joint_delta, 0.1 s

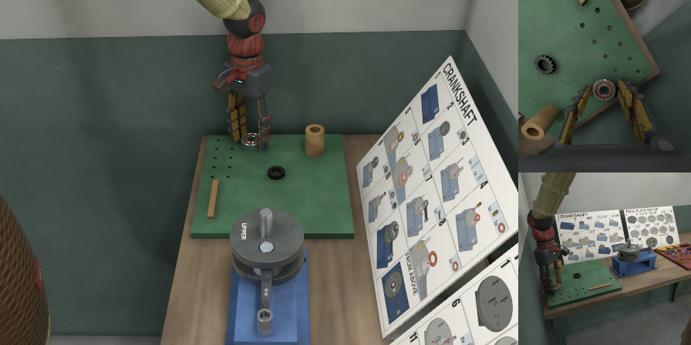R joints -19 39 29 69 0 42 -15, 669 226 39, -1 0 -100, -56 83 0, 58. Torso joints 302. Camera 418 -713 743, 21 74 -64, 95 -31 -4

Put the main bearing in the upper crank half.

R502498502503505496494477
